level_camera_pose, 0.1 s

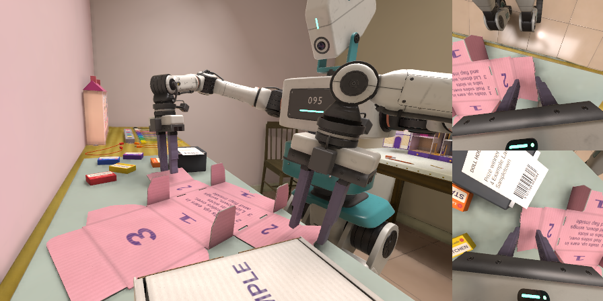R -169 220 706, 10 99 -9, 71 -14 -69, 45. L 165 221 388, -10 99 9, 72 13 -68, 44. Base. Camera 1072, 1 21 98, 100 -6 0
R458555426510599491571486431045 L541555347490599509572513432044 B500500500

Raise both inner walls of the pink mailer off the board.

R462549423518597483570476433042 L537549350482597517570524433042
